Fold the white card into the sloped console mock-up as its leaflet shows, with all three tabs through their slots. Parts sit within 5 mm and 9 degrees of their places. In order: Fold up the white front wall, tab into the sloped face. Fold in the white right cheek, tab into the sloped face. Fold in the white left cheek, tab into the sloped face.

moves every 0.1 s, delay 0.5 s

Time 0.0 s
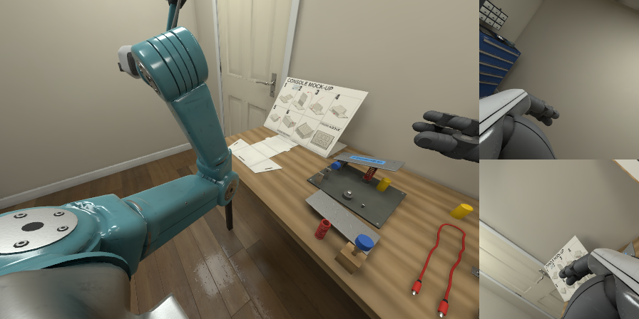C536 R555518292435491575574511566096t515488623i521606624m504606625e589587220 L454507358504515599600500496096t515512623i521394624m504394625e484572325 E541536

hold
R500498500 L500498500e505498496
R499492499e492496502 L499492499e515493488
R499485498e487490503 L499485498e520486481
R498479498e486484501 L498479498e520480477
R499474499e488479501 L499475499501500500500e518475477
R500472500501500499500e489476502 L499472499e515472480
R500475500e491478500 L500475500e510474483
R500480500500500500500e491481496 L500480500e506479484
R500481500e492481495 L500482500e504481485
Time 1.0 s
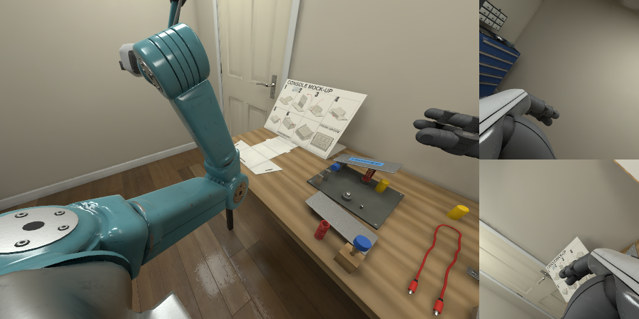C536 R555517293435491575574511566096t515488623i521606624m504606625e588588222 L455507359504515599600500496096t515512623i521394624m504394625e491572322 E541536

R500480500e492480496 L500480500e504479486
R500479500e492480497 L501479500e504478486
R500480501e492480497 L501480500e503478486
R501480501e492480497 L501480501e504477487
R501481500e492481497 L500481501e503478487
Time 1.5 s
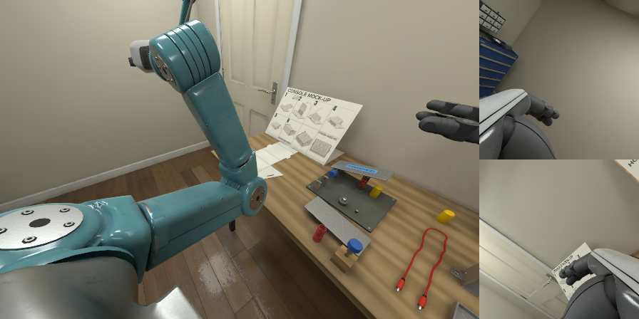C536 R559516297434491575574510566096t515488623i521606624m504606625e586589226 L458505363504514599600500496096t515512623i521394624m504394625e501571316 E541536

R501481500e492481497 L501481501e503478487
R500481501e492481497 L501481501e504477486
R500482501e491482497 L501482501499500500500e504478485
R501487501e489486494 L501487500e503482484
R501495501499500501500e491493497 L501494501e504490486
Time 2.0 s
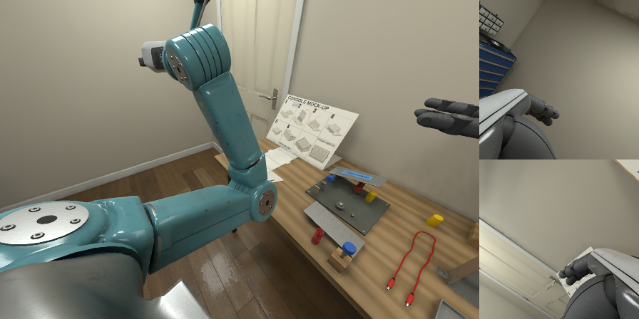C536 R562516300434491575574510566096t515488623i521606624m504606625e585589228 L461506367504514599600500496096t515512623i521394624m504394625e506570312 E541536

Le504496492
hold
hold
hold
hold
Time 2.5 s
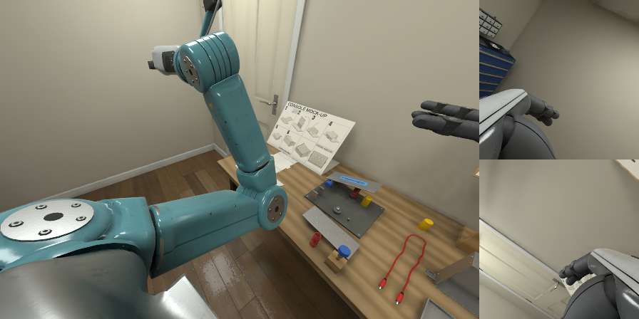C536 R565519304434491575574511566096t515488623i521606624m504606625e583591229 L464508370504515599600500496096t515512623i521394624m504394625e511570307 E541536

hold
B501504499
B503510498
B504517497
B506524495
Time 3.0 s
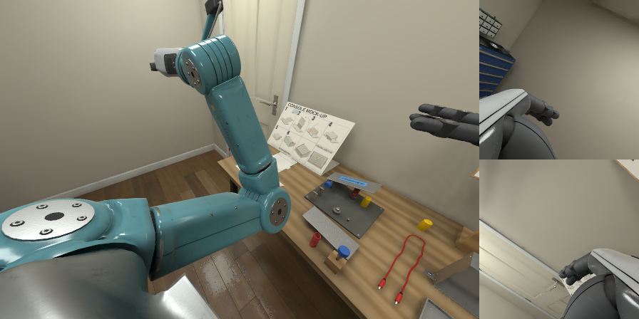C536 R565519304434491575574512566096t515488623i521606624m504606625e582591229 L465509371504515599600500496096t515512623i521394624m504394625e512569305 E541536

B507529494
B509534493
B510540492
R500500501 B511545490
B512550489
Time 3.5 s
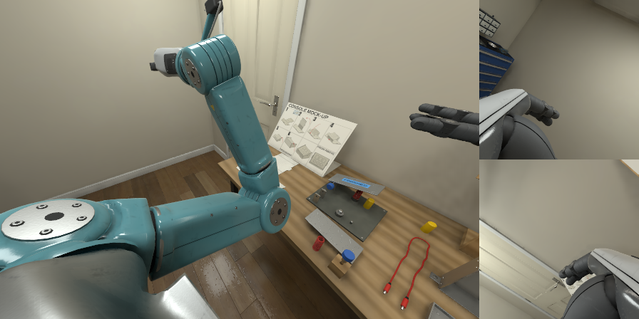C536 R565519304434491575574512566096t515488623i521606624m504606625e583591228 L465508371504515599600500496096t515512623i521394624m504394625e512569304 E541536

B514554489
B515557488
B516560487
B516564487
B517566486
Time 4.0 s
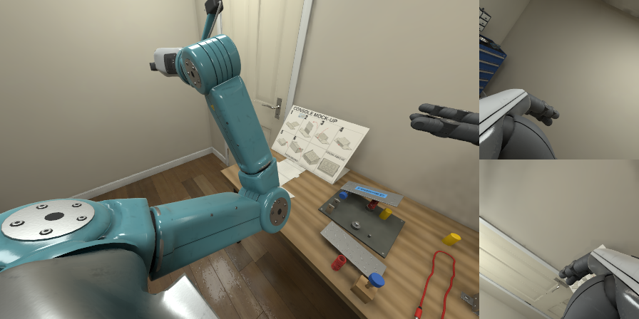C536 R565519304434491575574512566096t515488623i521606624m504606625e584591227 L465508371504515599600500496096t515512623i521394624m504394625e513569303 E541536

B517567486
B518568486
B518569486
B518569485
B517568486
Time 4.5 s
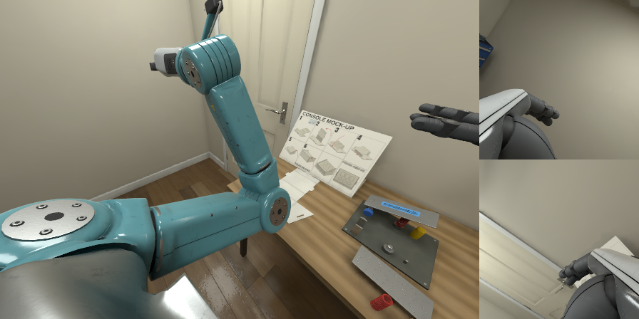C536 R565519304434491575574512566096t515488623i521606624m504606625e584591226 L464508371504515599600500496096t515512623i521394624m504394625e513569303 E541536

B517566486
B517565486
B516563487
B515559488
B514556488
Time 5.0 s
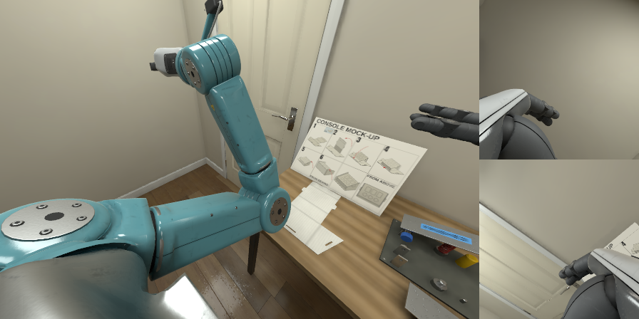C536 R565519304434491575574512566096t515488623i521606624m504606625e584591226 L465508371504515599600500496096t515512623i521394624m504394625e514569302 E541536

B513552489
B512548490
B511543491
B510538492
B508532493
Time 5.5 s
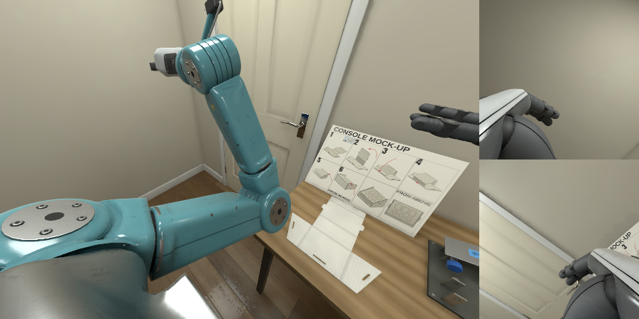C536 R565519304434491575574512566096t515488623i521606624m504606625e584591226 L465509371504515599600500496096t515512623i521394624m504394625e513569303 E541536

B507526494
B505520496
B503514497
B502508498
hold
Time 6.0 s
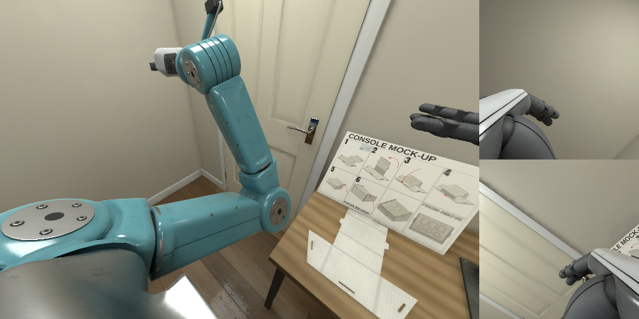C536 R565519304434491575574512566096t515488623i521606624m504606625e582591229 L465509371504515599600500496096t515512623i521394624m504394625e512569305 E541536

hold
hold
hold
hold
hold
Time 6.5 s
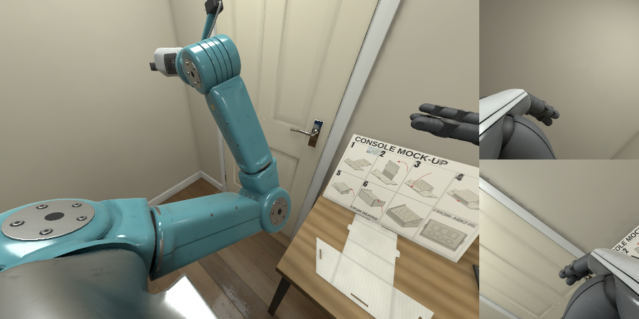C536 R565519304434491575574512566096t515488623i521606624m504606625e582591229 L465508371504515599600500496096t515512623i521394624m504394625e512569305 E541536

hold
E495502
E475509
E444519
E411531
E385540
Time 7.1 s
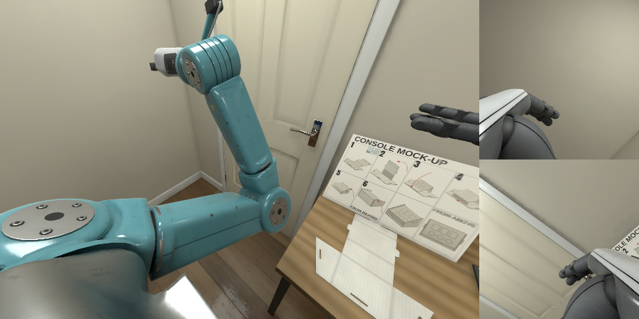C536 R565519304434491575574512566096t515488623i521606624m504606625e582591229 L465508371504515599600500496096t515512623i521394624m504394625e512569305 E541536

E372545
E375544
E393537
E425526
hold
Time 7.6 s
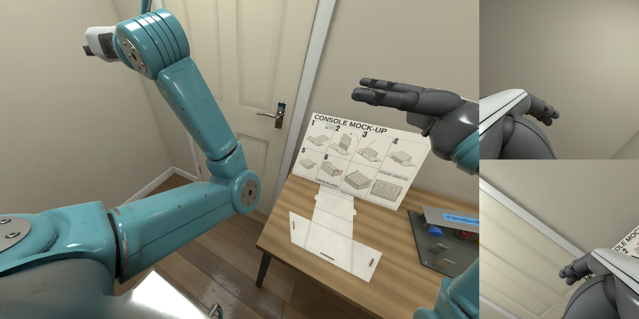C542 R543517320417491555554512583096t515488623i521606624m504606625e579589252 L429506358478515597598500522096t515512623i521394624m504394625e491567307 E526542

hold
hold
hold
hold
hold
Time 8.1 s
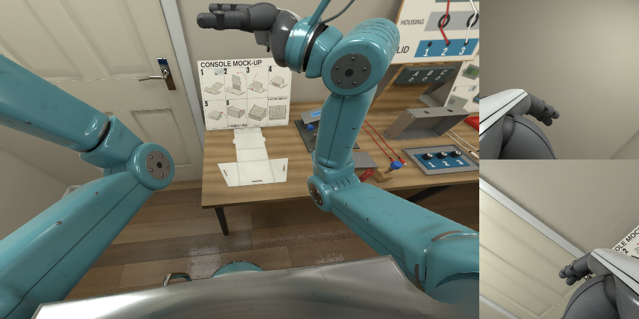C553 R486513333400491500499512599096t515488623i521606624m504606625e553585296 L369503302429515569569500572096t515512623i521394624m504394625e449563294 E492553

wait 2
Li498500500m500512501
Li496500500m500543488
Li495500500m501558464
Lm502543455
Li498500500m502519466
hold
Lm500502493
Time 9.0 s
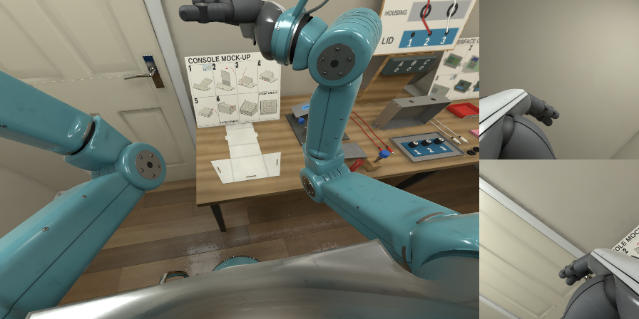C554 R482513333400491497496512599096t515488623i521606624m504606625e551585298 L367502297426515566567500574096t515512623i521394624m504397626e447563292 E490554

Lm500500495
Rt500499500i500501500 Lm500500497
Rt500494498i500507497m500504498
Rt500486492i500514492m500512493
Rt502481487i500520487m500519487
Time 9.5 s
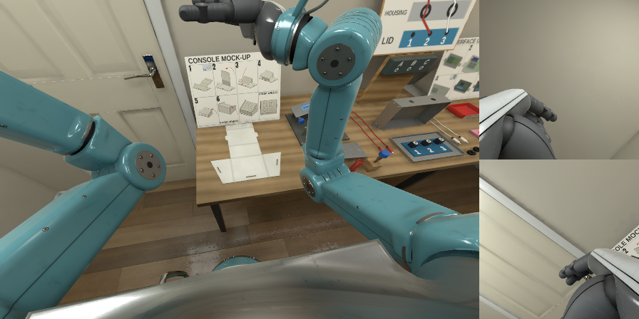C554 R482513333400491497496512599096t515488623i521606624m504606625e551585298 L367502297426515566567500574072t515512623i516395624m506456579e447563292 E490554

Rt504482486i500518486m500518486
Rt502489490i500512489m500513489
Rt498495495i500506493m500506495
hold
hold
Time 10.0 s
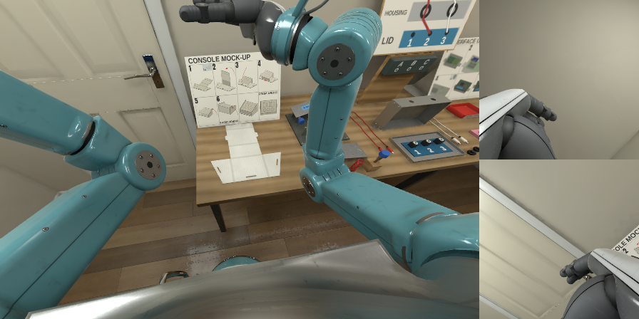C554 R482513333400491497496512599096t515482621i521611622m504611623e551585298 L367502297426515566567500574072t515512623i516394624m506456574e447563292 E490554

R502512505501500496500e521501501 L511500511498506504500t500495501i500504501e495512495
R505525510502499493500e539501501 L522500523497513508500t500490501i500510501e489524490
R507531513502499491500e538503497 L529501529496516510500t500489501i500512501e484528487
R507531513502499491500e527504494 L530502529495517510500t500487500i500513500e481525487
R505530512502498491500 L529505528495517509500t500488500i500513500e475523486
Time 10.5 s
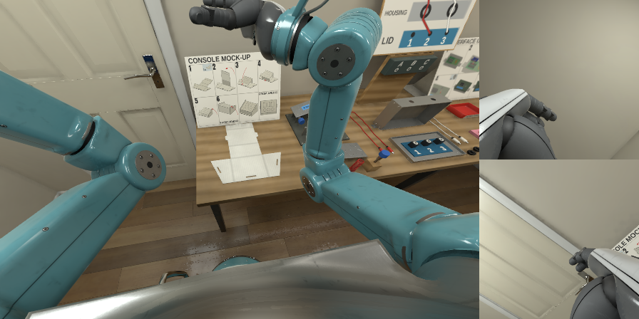C554 R482513333400491497496512599096t516464607i521629607m504630608e551585298 L367502297426515566567500574072t515512623i516394624m506456574e447563292 E490554

R505530512502498491500 L531507528494517508500t500488500i500513500e470521485
R506530512502499491500 L533509528494517508500t500487500i500513500e467518484
R506530512502499491500 L535511528494517508500t500497500i500503500e465514484
R505530512502499491500 L535515527493518507500t501487499i501512499m500500498e465511484
R505530513502499491500 L536517526493518507500t500499500i500503500m500500499e468508485
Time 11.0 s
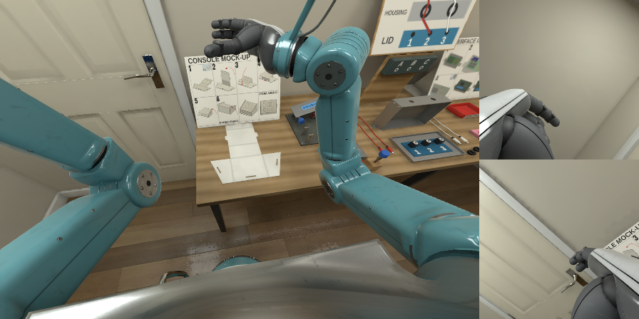C554 R484524337400501496496510599096t515464606i521629607m504630608e565586297 L376502307437510577578511562055t515502624i516406625m506456574e441574288 E490554

R505530512503499491500 L537519525493518507500t499497500i499502500m500500501e473506486
R506530512503499491500 L538521525493518506500t500496500i500504500m500500501e481506488
R506530512502499491500 L538524523492517505500t501484497i501516497m500500497e493509488
R505530512502499491500 L539526521492517505500t500498500i500501500m500500499e502512488
R505530512502499491500 L540529520492518505500t499504501i499493501m500500501e505514488
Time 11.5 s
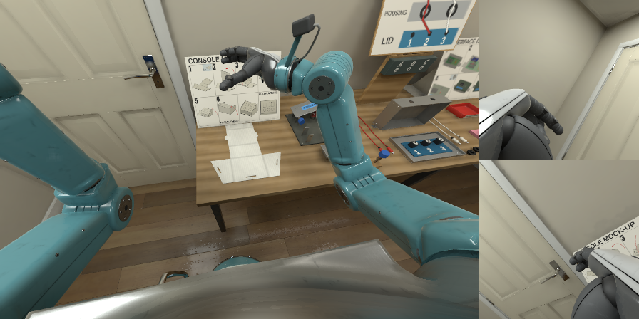C554 R487540343402518494495507600096t515464606i521629607m504630608e574588293 L395507322461511591589529534032t515486624i516422625m506456574e424582280 E490554

R505530512502499491500 L540531519491518505500e504513488
R505530512502499491500 L538532517491517504500e503512487
R506530512502499491500 L537533514491516504500e502511487
R505531512502499491500 L538535511491516503500e502511487
R505530513503499491500 L537536510491516503500e502510487
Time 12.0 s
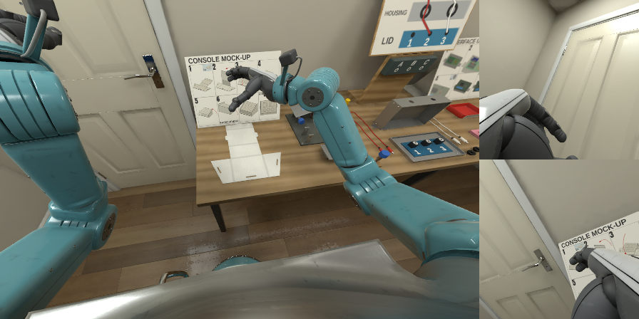C554 R491558350407535493493503600096t515464606i521629607m504630608e579588291 L418520336491522597590543498011t516473623i516436624m506456572e417587273 E490554

R505530512503499491500 L536538508491516503500e501509487
R505530512502500491500 L536539506490516502500e500508488
R505530512502500491500 L535539503490515502500e500507488
R505530512502499491500 L534540501490515502500e500507488
R505530512502499491500 L534541499490515501500e500506489
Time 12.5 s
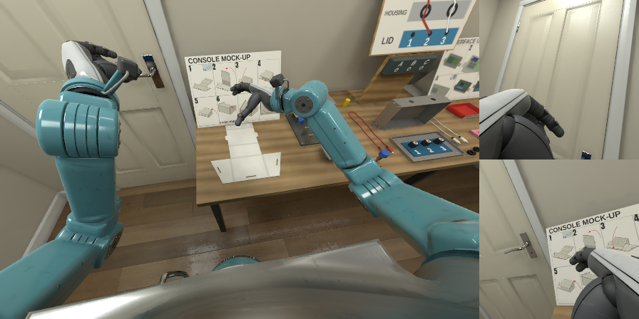C554 R494575356414550492491501600096t515464606i521629607m504630608e582587290 L440538343518538591581547465024t515480625i515426626m506456574e419593267 E490554

R505530512503499491500 L533542497489514501500e500505490
R505530512503499491500 L532542494489514501500e505507488
R505530512502499491500 L531542492489514501500
R504529511502499491500 L531542490489514500500
R504528511502499491500 L530542489488513500500
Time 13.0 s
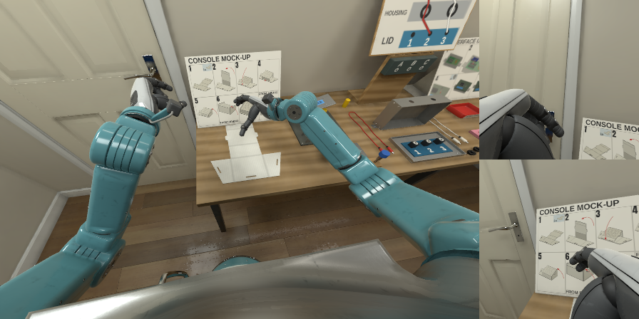C554 R497592363424564493490498599096t515464606i521629607m504630608e582587290 L460559345539554575565542436024t515480625i515426626m506456574e419598260 E490554

R504527510502499492500 L529542486488513500500
R504523509502500493500 L528542483488513500500
R502514505 L527542481488513500500
L526540480488513499500e498501495
L524537480488512499500e498501497
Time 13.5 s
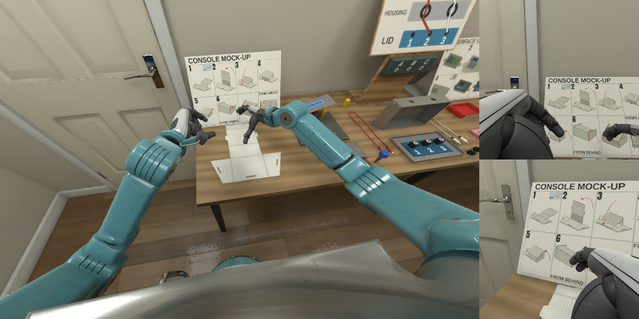C554 R500608369435576494487496599096t515464606i521629607m504630608e580587292 L477582341554567551545528415024t515480625i515426626m506456574e421601254 E490554

L519532483490510500500e500501498
L511520490494506500500e501501499
L504507496
hold
hold
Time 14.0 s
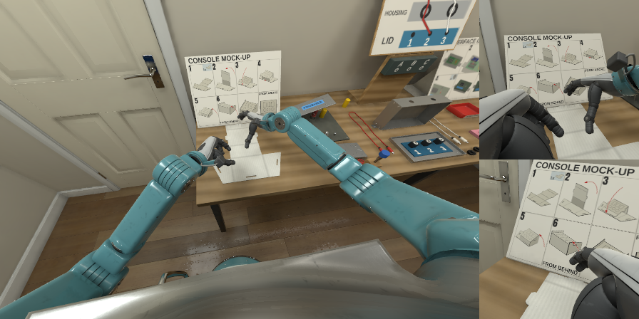C554 R502618373443582495486495599096t515464606i521629607m504630608e577587293 L492605330562575521523508403024t515480625i515426626m506456574e421603250 E490554

hold
R499520501 L500507501
R499539501 L500514501
R499542500 L500516500
R500532499 L499514500
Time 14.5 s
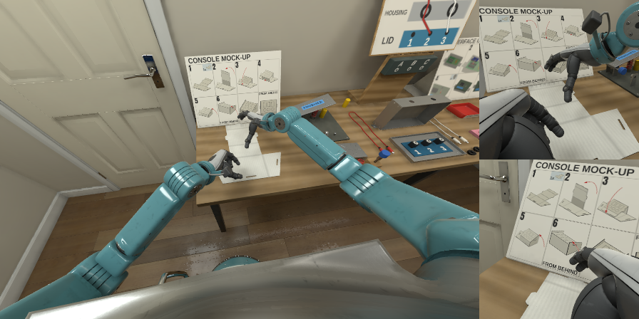C554 R502617373443582496486495599096t515464606i521629607m504630608e577587293 L498614325564576508514498401024t515480625i515426626m506456574e422604249 E490554

R500522499 L499512499
R500515499 L500511500
R500507494 L500508500
R502505486 L500508500
R504505478 L500507500
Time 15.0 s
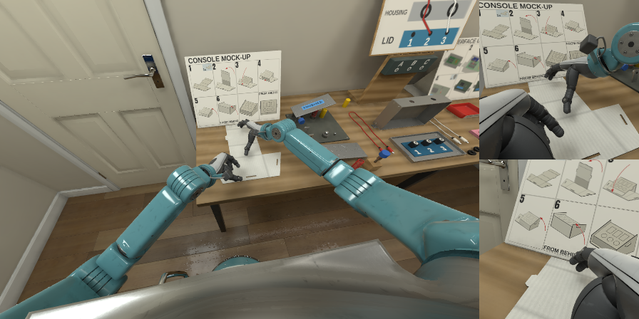C554 R501631373442582495486496599096t515464606i521629607m504630608e574589291 L498619325564576508514498401024t515480625i515426626m506456574e421604247 E490554

R505504473 L500506500
R505504473m498497502 L500505500
R504504478t498500500 L500504501
R503504486m498496502
Rt497500500m497496502
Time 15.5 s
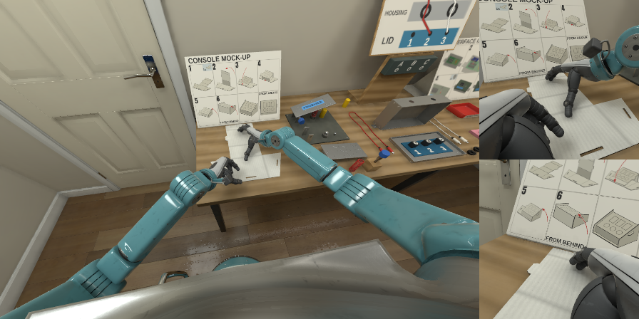C554 R502635369442582496486495599096t516463606i521629607m505632607e574591289 L498624325564576508514498401024t515480625i515426626m506456574e421605245 E490554

Rm497495502 L500500500
R500504499499499499500
hold
Rt497501500m497495503
R499495500499500498500
